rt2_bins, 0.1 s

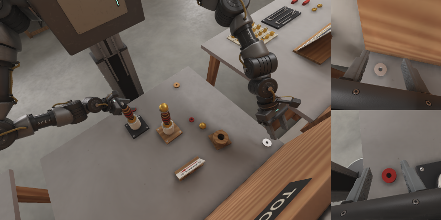R 248 -75 56, 0 71 -71, 100 1 1, 53. L 805 340 122, 71 1 -71, 2 -100 0, 59. Base. Camera 788 -123 756, -48 22 -85, 57 81 -11

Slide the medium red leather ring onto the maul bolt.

0 128 129 119 128 128 128 133 128 128 128 128 128 128 119 128 128 128
